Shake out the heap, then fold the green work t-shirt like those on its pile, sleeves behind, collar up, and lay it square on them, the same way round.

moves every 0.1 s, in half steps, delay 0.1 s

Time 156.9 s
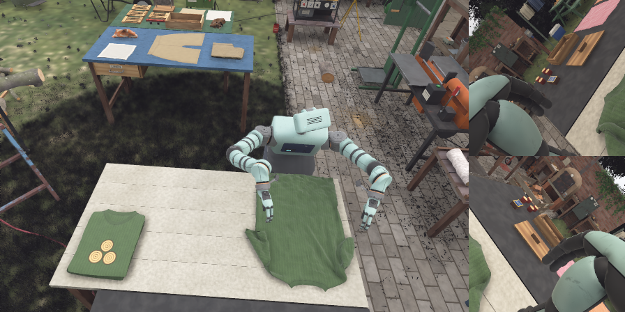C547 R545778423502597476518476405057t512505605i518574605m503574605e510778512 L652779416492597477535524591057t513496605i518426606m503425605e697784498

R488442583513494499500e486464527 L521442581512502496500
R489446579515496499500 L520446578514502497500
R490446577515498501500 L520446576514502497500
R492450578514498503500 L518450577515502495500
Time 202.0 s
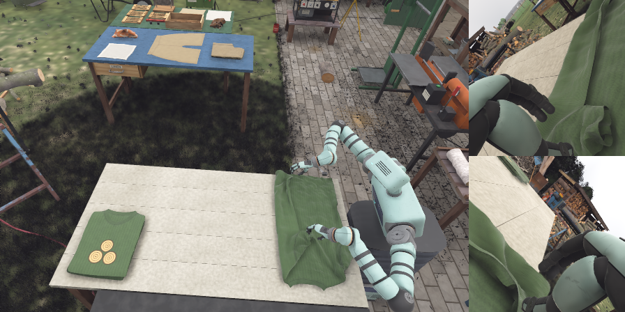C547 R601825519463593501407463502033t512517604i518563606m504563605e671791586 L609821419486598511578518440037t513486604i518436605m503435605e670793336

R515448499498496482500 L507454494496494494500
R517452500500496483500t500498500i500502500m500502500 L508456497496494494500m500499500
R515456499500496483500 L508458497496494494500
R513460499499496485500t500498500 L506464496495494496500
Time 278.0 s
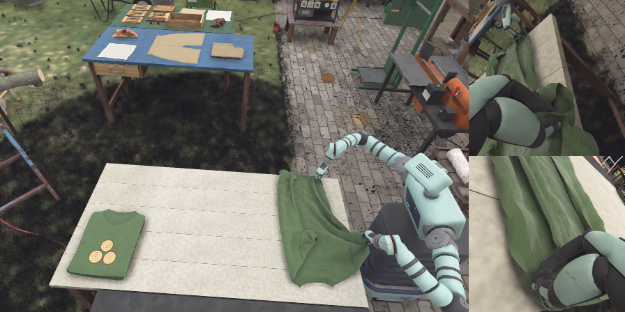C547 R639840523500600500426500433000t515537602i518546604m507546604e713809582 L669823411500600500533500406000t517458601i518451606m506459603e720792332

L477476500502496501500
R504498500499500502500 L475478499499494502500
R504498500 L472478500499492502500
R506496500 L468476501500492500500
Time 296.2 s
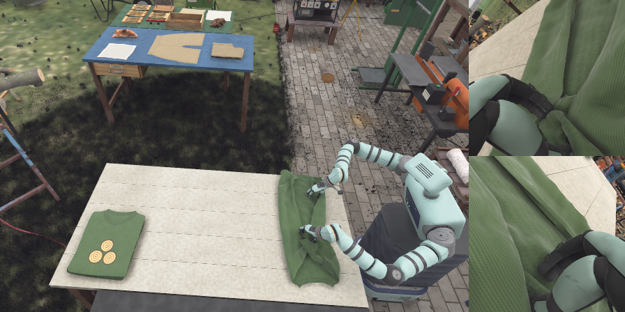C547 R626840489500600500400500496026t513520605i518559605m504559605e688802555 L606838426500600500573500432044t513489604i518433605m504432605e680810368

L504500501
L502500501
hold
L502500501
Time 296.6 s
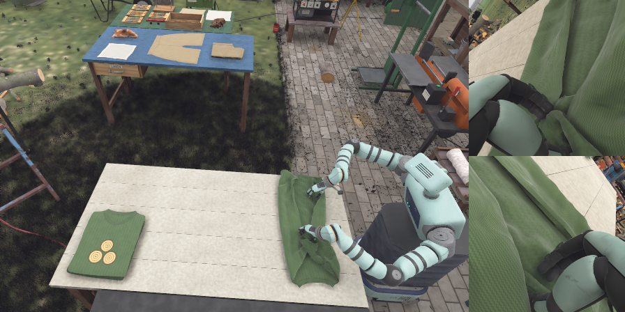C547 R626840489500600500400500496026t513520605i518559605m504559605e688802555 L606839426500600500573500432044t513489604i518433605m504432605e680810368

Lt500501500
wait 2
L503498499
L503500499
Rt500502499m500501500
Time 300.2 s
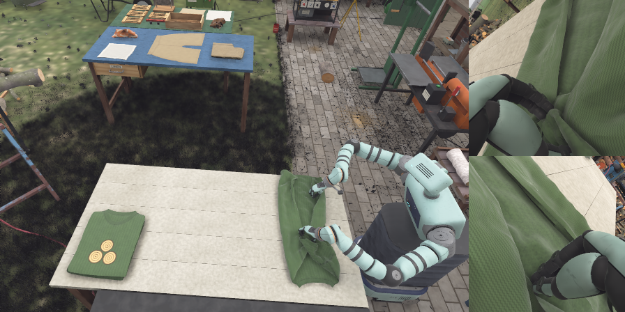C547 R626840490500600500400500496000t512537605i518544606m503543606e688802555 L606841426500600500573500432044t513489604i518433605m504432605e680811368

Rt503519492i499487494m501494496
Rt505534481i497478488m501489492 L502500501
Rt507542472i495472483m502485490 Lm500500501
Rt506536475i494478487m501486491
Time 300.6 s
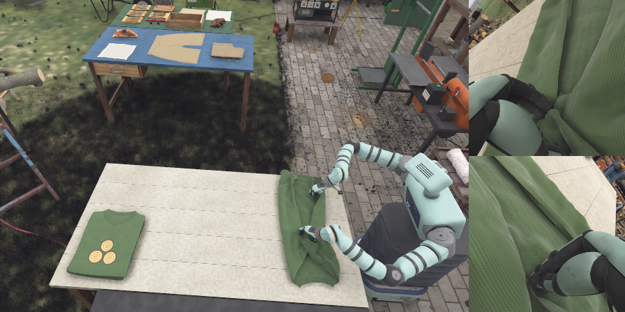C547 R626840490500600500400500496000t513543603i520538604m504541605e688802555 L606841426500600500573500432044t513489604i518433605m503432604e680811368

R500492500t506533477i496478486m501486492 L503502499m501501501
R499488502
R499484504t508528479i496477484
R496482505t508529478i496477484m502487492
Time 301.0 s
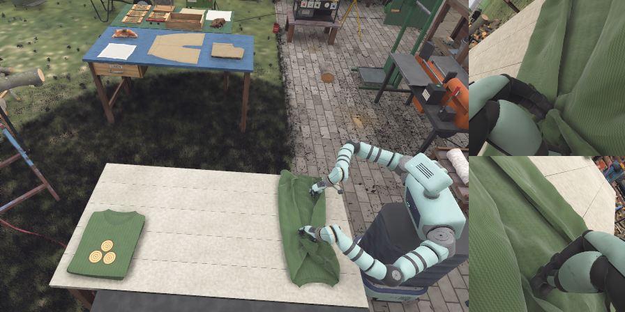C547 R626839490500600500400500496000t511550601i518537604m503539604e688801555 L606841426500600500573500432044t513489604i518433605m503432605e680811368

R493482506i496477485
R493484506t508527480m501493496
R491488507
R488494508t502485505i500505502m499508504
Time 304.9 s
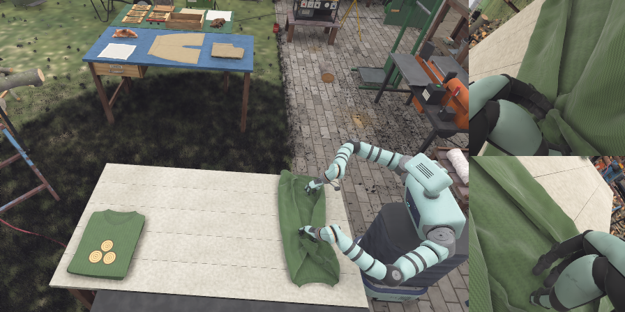C547 R621836493500600500400500496012t508527605i522552605m503551604e687800555 L606841426500600500573500432044t513489605i518433605m504432605e680811368

R509494493t502493499i499506500m501507500
R508494495t502498500i498502500m501502500
R509494493t502493500i498507500m500507500
R509496493
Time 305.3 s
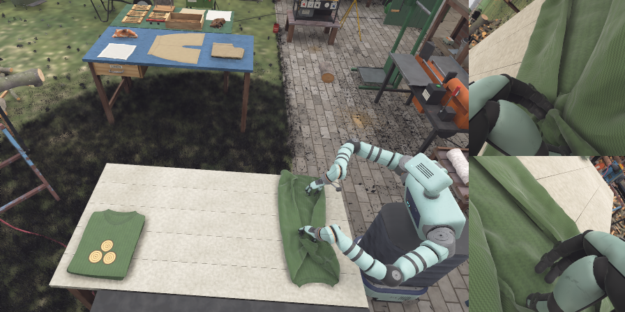C547 R623836491500600500400500496021t510522604i521556605m503556604e687800555 L606841426500600500573500432044t513489604i518433605m504432605e680811368

R510500491t501496500m500504500 Lm499500501
R511502489i499502500m500502501 Lt500500501
R511504489t501500500i499500501
R510504491
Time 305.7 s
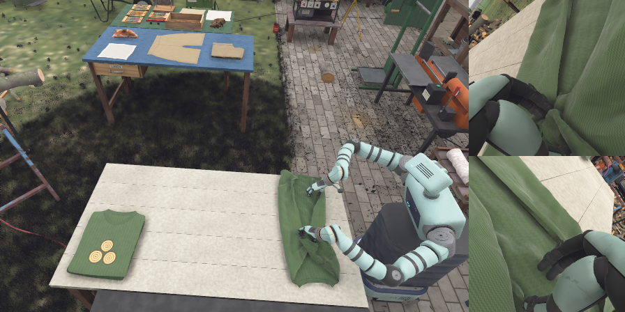C547 R625836489500600500400500496030t512518604i519561605m503561605e687800554 L606841426500600500573500432044t513489604i518433605m503432605e680811368

R507508494
R503510497 Lm501500500
R503510499
R503510499
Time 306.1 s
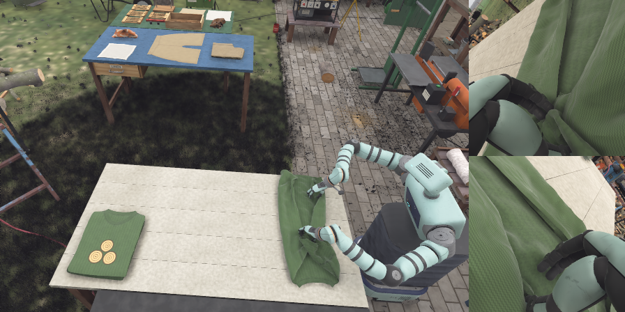C547 R626838488500600500400500496030t513518604i518561606m503561605e687801554 L606841426500600500573500432044t513489605i518433605m503432606e680811368

R502510501
R502508501
R502504501
hold
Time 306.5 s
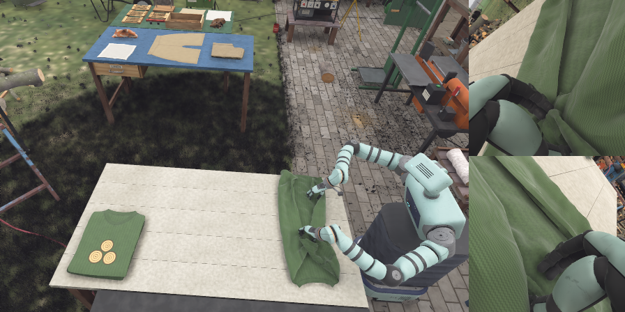C547 R626841488500600500400500496030t513518604i518561606m503561605e687802554 L606841426500600500573500432044t513489605i518433605m504432605e680811368

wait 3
Lm500501499
hold
Lt500500499
hold
hold
Lm500500501
Ri500498500
Rt501508498i499493498m500497499 Lt500500501
Rt501515496i499489497m500495498
Rt502518495i499488496m500494498
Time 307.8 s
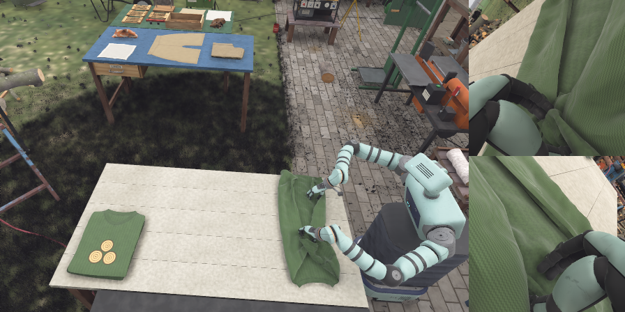C547 R626841488500600500400500496028t513519604i518558605m503561605e687802554 L606841426500600500573500432044t513489604i518433605m504432605e680811368

Rt502519494i500488496m500493498
Rt502517493i500489496m500493498
Rt501509497i500494498m500495499
Rt498486506i500508504m500502503
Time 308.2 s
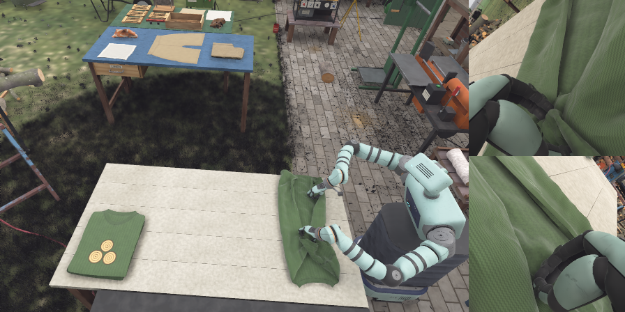C547 R626841488500600500400500496000t514538599i517546602m503553603e687803554 L606841426500600500573500432044t513489605i518433605m504433605e680811368

Rt499491505i500505503m500503503
Rt500499502i500499501m500500501 Lt500499500
Rt501508498i500493498m500496499 Lm499500500
Rt500506498i500495499m500497499
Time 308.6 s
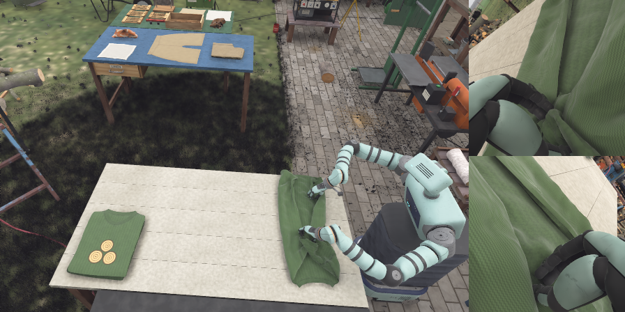C547 R626841488500600500400500496008t513531603i517551605m503553605e687803554 L606841426500600500573500432044t513489605i518433605m504433605e680811368

Rt500506498i500496499m500497499
R500496500t500507497i500495498m500497499
Rt501512495i499491497m500495499 Lm500499500
R503498499t503521489i499485493m501492497
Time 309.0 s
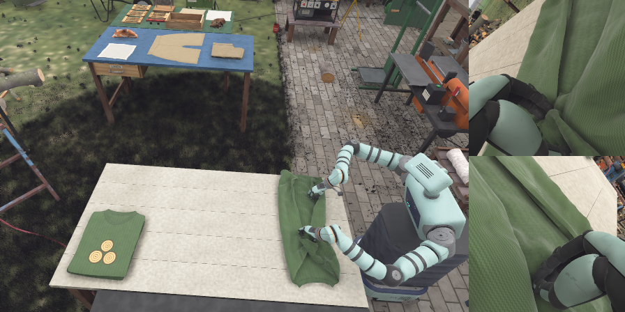C547 R626841488500600500400500496000t513538601i518546603m503549603e687802554 L606841426500600500573500432044t513489604i518433605m503432605e680811368

Rt504525484i499481490m501491496 Lm501500500
Rt506526483i499478488m501491496 Lm501500500
hold
Rt506524483i499479488m500491496
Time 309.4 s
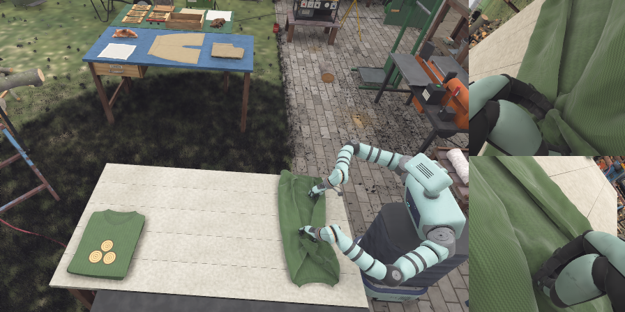C547 R626841488500600500400500496000t512543600i517544603m504545603e687803554 L606841426500600500573500432044t513489604i518432605m503432605e680811368

Rt501490504i500505502m499504502 Lt501500500
Rt501494505i500501503m499500503
Ri500500502
Rt501499503i500495500m499497501
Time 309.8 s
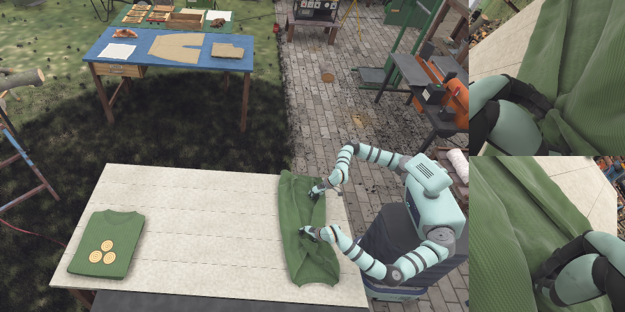C547 R626841488500600500400500496000t512538603i518546606m504547605e687803554 L606841426500600500573500432044t513489604i518432605m504432605e680811368

Rt501504501i500492498m500494500
Rm500494500
Rt501504499m500494499
Rt502516495i498490496m500495497
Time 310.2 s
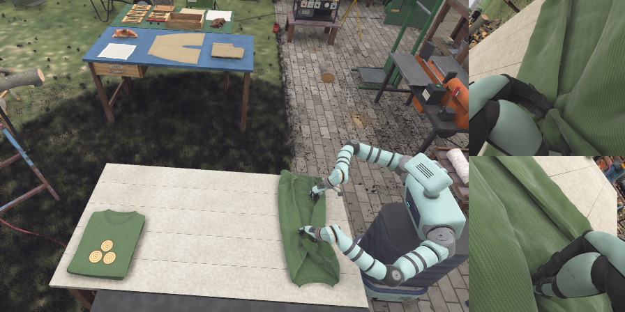C547 R626841488500600500400500496000t512537605i519542606m504543607e687803554 L606841426500600500573500432044t513489604i518432605m504432605e680811368

Rt505531485i497481490m501491493 Lt500500501
Rt508543472i495473483m501487490
Rt509541472i496472483m501486491
Ri496474483 Lm499500501
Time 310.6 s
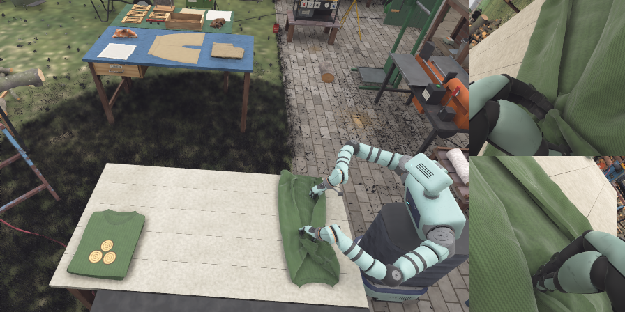C547 R626841488500600500400500496000t512543604i518540605m505542605e687803554 L606841426500600500573500432044t513489605i518432605m504432605e680811368

hold
Lt500500499
Rt509536474i496476484
Rm502487492 Lt500501499
hold
Lm501500499
hold
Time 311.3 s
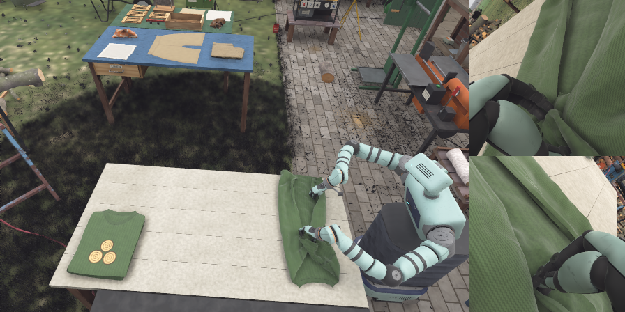C547 R626841488500600500400500496000t511545603i518538604m503541605e687803554 L606841426500600500573500432044t513489604i518433605m503433605e680811368

hold
Lt500500501
R502494501t508532478i496478486m501488493 L502496501
R499488502500498500500t505518489i498488493m501495496 L502488501
R499482504500494500500t502499499i500500499m500501499 L503480499t500501500i500499500m500499500
R499478504500494500500t501486501i500509501m500507500 L503472499500502500500m500499501
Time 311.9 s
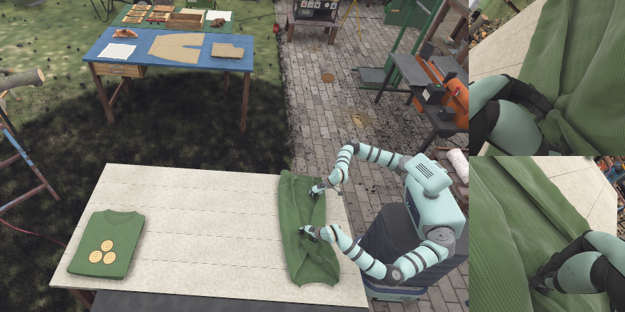C547 R625840488500600500400500495000t512544603i518539604m504542605e687802554 L606839426500600500573500432044t513490605i518432605m504432605e680811368

R500474504500494500500t501489502i500506501m500503501 L502464501
R500472504500492500500t501485502i500510501m500507501 L502460501i500499500
R498470506500490500500t501487503i500507502 L504460501500502500500t500501500i500498500m500499500
R499470504500490500500t501484502i501511502m500509501 L504460501
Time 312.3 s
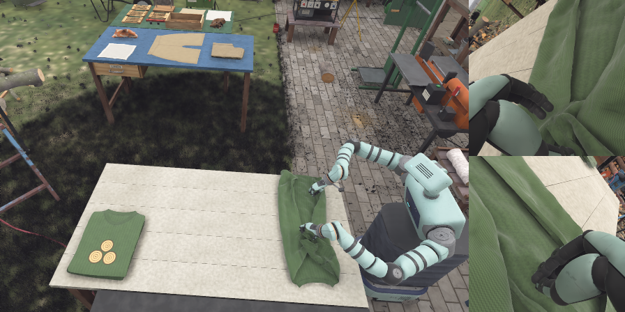C547 R625835489500600500401500490000t511541602i518543604m503544605e687800555 L605833426500600500573500431046t512490605i518432605m504431606e680807369

R501472503499488502500t500493501i500505501m500504501 L502466501500502500500t500502500m500498500
R501476503500488500500t500493500i500506500m500506500 L502472501i500499500
R501480503500486500500t501497501i499503500m500503500 L504480501500506500500i500499500m500498500
R504484500500480500500t501494500i499505499m500506499 L506488502500510500500
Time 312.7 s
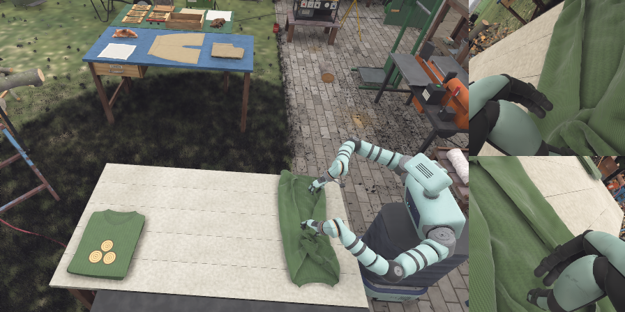C547 R624830489500600500402500481014t512526604i519553606m503553606e688798556 L605826426500600500572500430049t512492605i518430605m504430606e679804370

R507486498500476500500t501497501i499503500m500503500 L509492505500512500500t500502500i500498500
R508486495500474500500t500493500i500506500m500506500 L515494510500514500500
R512488492500474500500t500497500i500503500m500503500 L521494512500516500500i500498500m500499500
R514488490500474500500t500493500i500507500m500507500 L524494516500516500500
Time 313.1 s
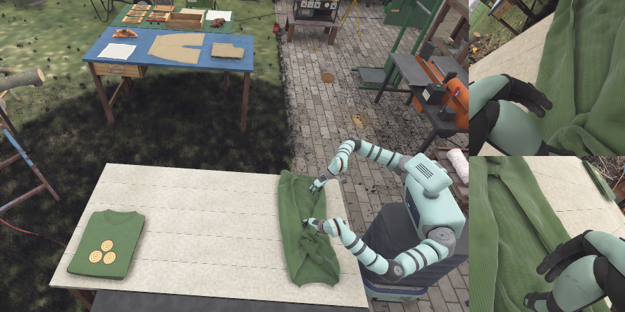C547 R625827489500600500408500462026t513520605i518559606m503559605e689799557 L608825428500600500564500423052t512493605i518428605m504428606e679804370

R517490489500472500500t500498500i500502500m500502500 L529494520500516500500t500502500i500499500m500498500
R519490490500472500500t500493500i500507500m500507500 L532496523500516500500i500499500
R518490487500472500500t500497500i500502500m500502500 L532496523500516500500i500498500m500498500
R518492487500472500500t500492500i500507500m500507500 L532496523500516500500
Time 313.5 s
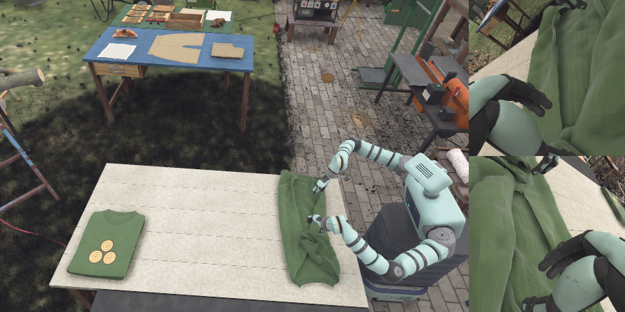C547 R628825487500600500416500446034t512516605i518563606m503563605e689800558 L613824432500600500555500416055t512494605i518427605m504427606e679804370

R517492489500474500500t500498500i500502500m500502500 L530496522500516500500t500502500m500498500
R515494489499474497500t500493500i500507500m500507500 L528496523501516498500i500499500
R514496490499474497500t500498500i500502500m500502500 L526498523501514498500i500499500
R511496493500476500500t500492500i500507500m500507500 L523498519500514500500
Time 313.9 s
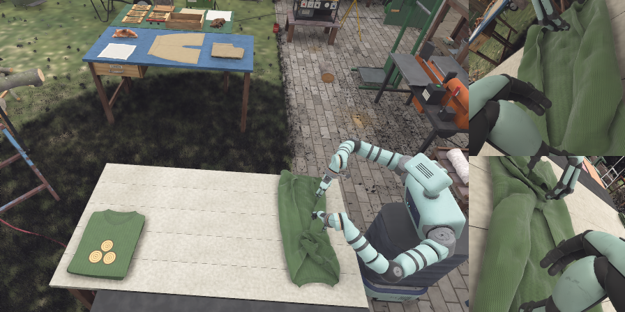C547 R632824483500600500431500428047t512510605i518569606m503570605e689801558 L619824437500600500543500410058t512496605i518425605m504425606e679805370

R508500495500480500500 L521500517500514500500
R506508496500484500500 L518508515500512500500
R506516496500486500500 L514516514500512500500
R506524496500488500500 L512524513500512500500
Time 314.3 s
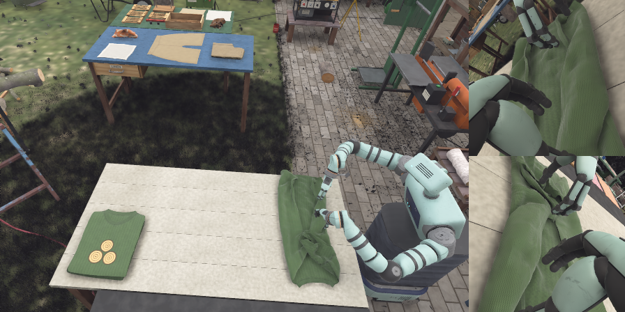C547 R633825482500600500442500418059t512503605i518575606m503575605e689803557 L623826441500600500534500406059t512496605i518425605m504425606e679806371

R505530498500490500500 L512530513500510500500
R505530498500492500500 L510530512500510500500
R505530498500492500500 L509528510500508500500
R504528500500492500500 L510528508500508500500
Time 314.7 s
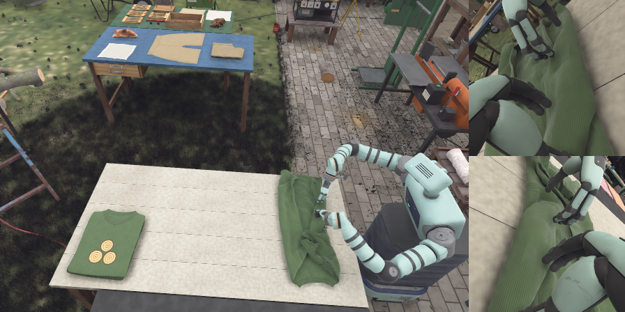C547 R634831482500600500448500415060t512503605i518575606m503575605e689808557 L625832444500600500527500404059t512496605i518425605m504425606e678811372

R503524499500492500500 L508524507500506500500
R503518499500494500500i500501500 L506518507500506500500
R503512499t501504500i500498500m500498500 L505512504
Rt501508500i500495500m500497500
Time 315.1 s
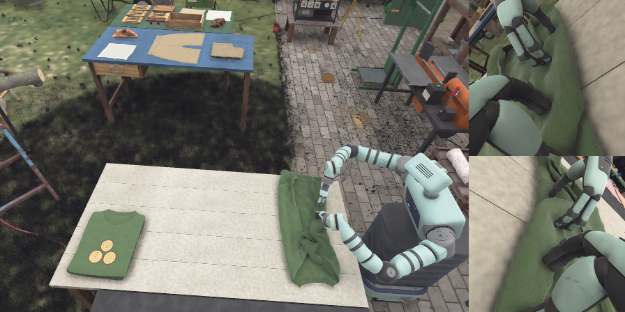C547 R634838482500600500453500412060t512503605i518575606m503575605e689812557 L626838445500600500521500402059t512496605i518425605m504425606e679814373

Rt501511500i500493500m500496500 L504498501
Rt500508500m500496500
Rm500496500
Ri500497500m500495500
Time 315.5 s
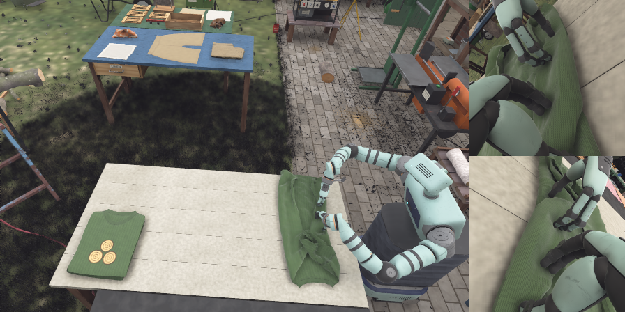C547 R634838481500600500453500412045t513512605i518569606m503571605e689812557 L627839446500600500521500402059t512497605i518425605m504425606e679815373

Rm500495500
hold
Ri500498500m500497500
R502500501 L503500499
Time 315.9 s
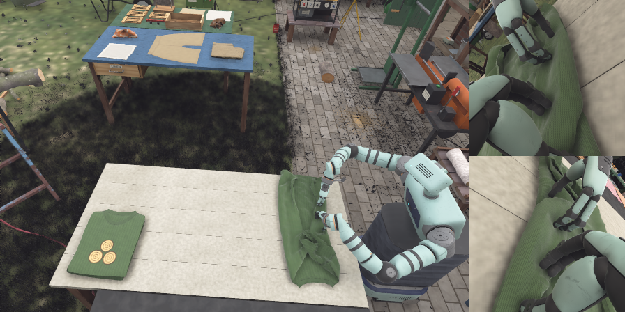C547 R634838481500600500453500412040t513513605i518566606m503566605e689812557 L627839446500600500521500402059t512497605i518425605m504425606e679815373

Rm500498500
R502500501t500501500i500498500m500498500 L502502501
L502502501
R503500499m500498500 L502502501
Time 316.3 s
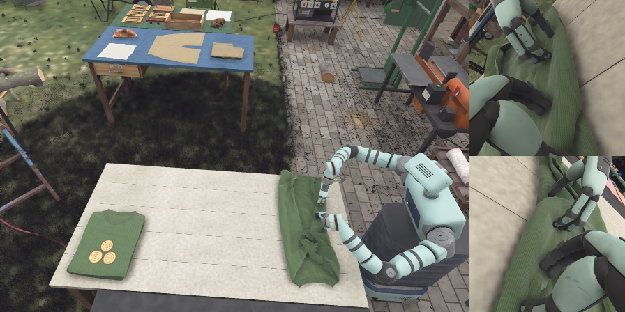C547 R634839482500600500453500412038t513514605i518565606m503564605e689813557 L626840446500600500521500402059t512497605i518425605m504425606e679815373

R503500499t500501500 L503502499
R502500501i500499500
Rt500502500m500499500 L502500501
R502500501m500499500 L502500501
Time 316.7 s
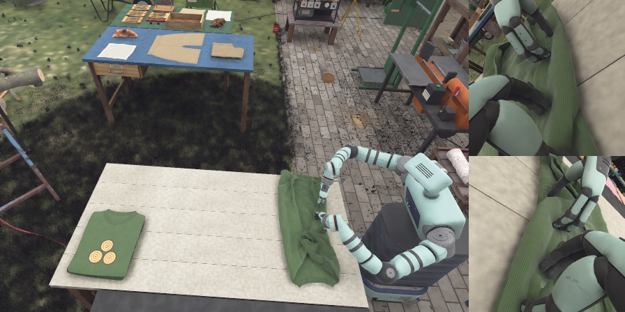C547 R634840482500600500453500412036t513514605i518564606m503562605e689813557 L626841446500600500521500402059t512497605i518425605m504425606e679816373

Ri500498500m500498500 L503500499
L503500499t501501500
R503500499t500501500 L502500501
Rt500502500m500499500 L502502501
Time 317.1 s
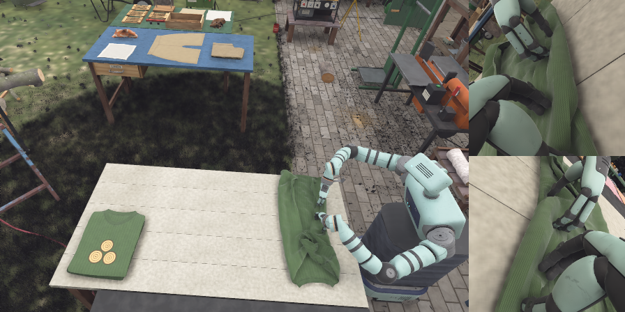C547 R634840482500600500453500412033t513516605i518562606m503561605e689813557 L626841446500600500521500402059t512497605i518425605m504425605e679816373

Ri500499500m500499500
R502500501m500498500
Rt500502500i500498500 L503502499i500499500
Lt501500500
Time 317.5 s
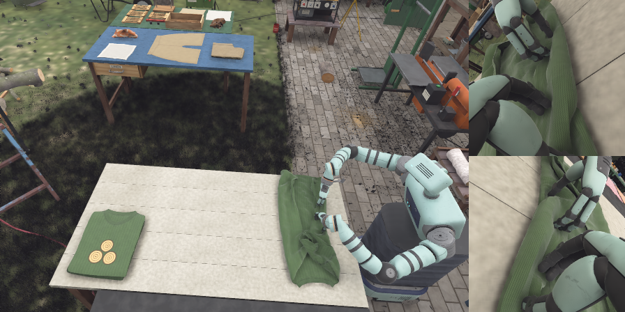C547 R634841482500600500453500412031t513517605i518561606m503560605e689814557 L626841446500600500521500402060t512497605i518425605m504425605e679816373

Lm499499500
Rt500502500i500498500m500498500
hold
R503496499 L502498501
R503488499t500498500i500503500m500503500 L502490501t501499500
R502478501t500500499i500501500m500502500 L503480499i499500500
R502466501t500494500i500507500m500508500 L503468499
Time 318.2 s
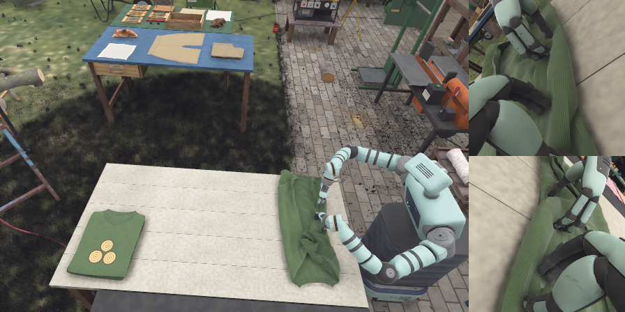C547 R634840481500600500453500412027t513518605i518559606m503558605e689813557 L626841446500600500521500402060t513497604i518424605m503424605e679816373

R504460501t500499500i500501500m500502500 L503458499i500501500m501500500
R504456501500498500500t500494500i500506500m500506500 L503454499i501500500
R502456501t500499500i500501500m500501500 L503454499
R502460501t500494500i500506500m500506500 L501458496
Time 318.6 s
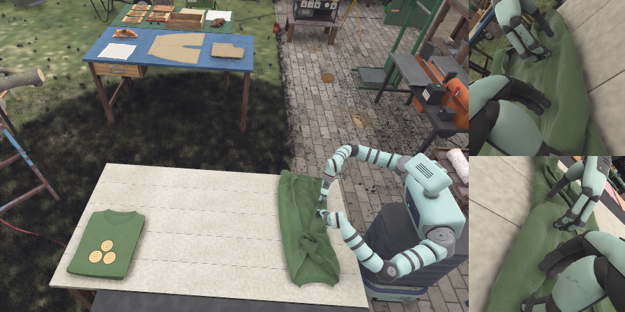C547 R634832482500600500454500411035t513515605i518563606m503563605e689809556 L626833445500600500521500402060t513497604i518425605m503424605e678812373

R504470501t500499500i500501500m500501500 L502466494t500501500i500499500
R503482503t500495500i500505500m500505500 L503476493502502501500
R503492510500498500500 L502486484t500502500m500499500
R504496517500496500500 L502490471500500500500
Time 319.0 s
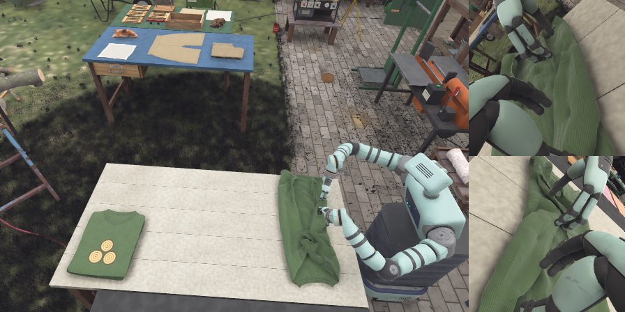C547 R634826482500600500454500411043t513512605i518567606m503567605e688805556 L626826444500600500521500402060t513497604i518424605m504424605e678808373

R506498524500496500500 L502492460t500502500i500498500m500498500
R507498533500496500500 L501492447
R509498538500496500500 L501492436t500502500
R510496542 L502494428
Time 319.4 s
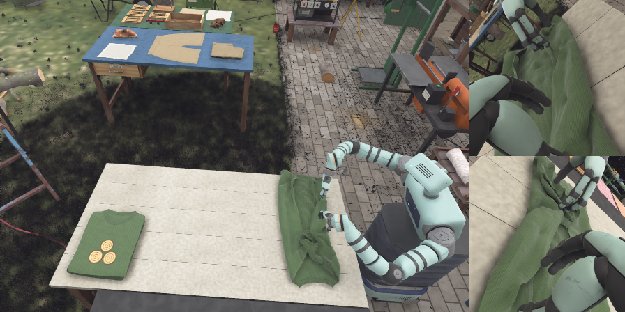C547 R635826486500600500456500410049t513509605i518570606m503570605e690805560 L626825437500600500521500402063t513499605i518423605m504423605e680807368

R509496544500496500500 L501496423i500499500m500498500
R509496544 L501494423t500501500
R507498543500496500500 L502494426t500502500i500498500
R507498539 L502496432t500501500
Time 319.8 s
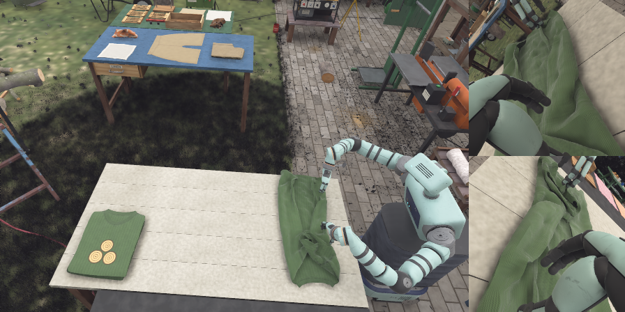C547 R636826497500600500459500409049t513509605i518570606m503570605e695806566 L626824419500600501521501402066t513500604i518421605m504421605e686807359

R507498533500496500500 L501496441t500501500m500499500
R507498526 L501498451
R506500519 L501502462
R503510514 L502512471
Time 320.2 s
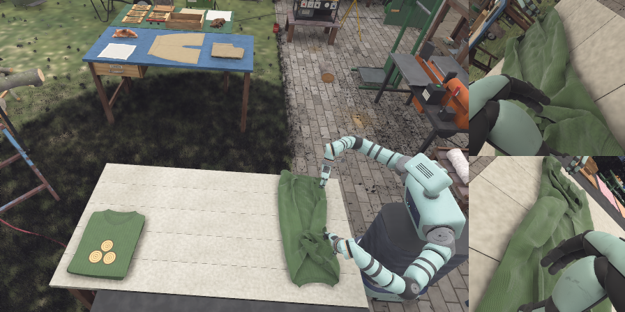C547 R637826504500600499461499408049t513509605i518570606m503570605e698806570 L626824406500600501521501402069t513502604i518420605m504420605e690806353

R504520512 L503522475
R503526510 L501530479
R503530508 L503536482
R502532505500498500500 L503536486
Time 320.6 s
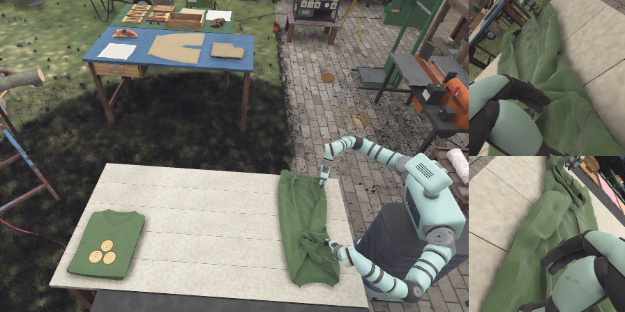C547 R638831507500600500461499408049t513509605i518570606m503570605e700808572 L626829400500600500521500402069t513502604i518420605m504420605e692808350

R502530505 L504534491
R502522505 L503528493
R503516503 L502520494
R502508501 L503508497
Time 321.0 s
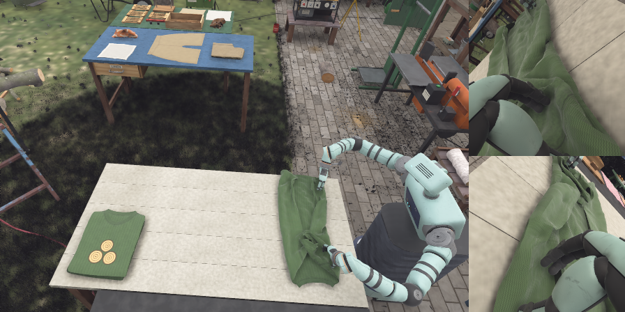C547 R638837508500600500462500407049t513509605i518570606m503570605e701812572 L626837397500600500521500402069t513502604i518420605m504420605e694812349

L503500499
hold
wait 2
R504498501 L502500501
R504500501 L502502501
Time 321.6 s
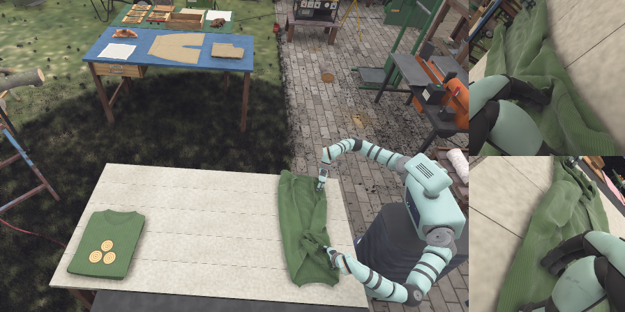C547 R638839508500600500462500408049t513509605i518570606m503570605e702813572 L626839397500600500521500402069t513502604i518420605m504420605e694813349

R503500499 L502502501
L504502501
R502498501 L504502500
L503502499
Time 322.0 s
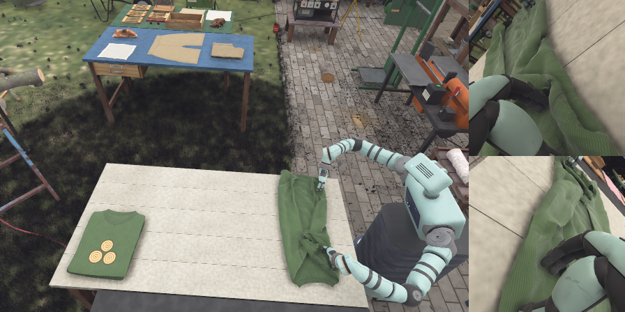C547 R638839508500600500462500408049t513509605i518570606m503570605e702813573 L626840397500600500521500402069t513502604i518420605m504420605e695814349

R502500501 L502502501
L502502501
L502502501
R502498501 L502502501i499499500
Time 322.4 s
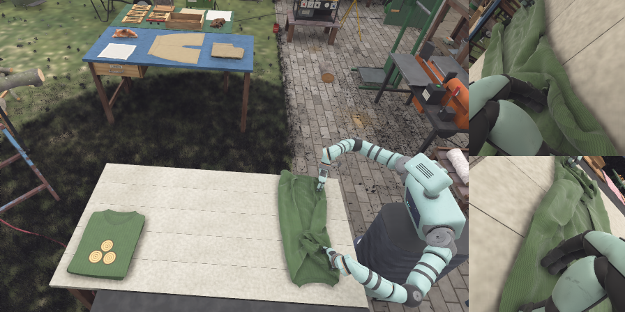C547 R638840508500600500462500408049t513509605i518570606m503570605e702813573 L626841397500600500521500402069t513502604i518420605m504420605e695814349

hold
R502500501
L502502501
hold
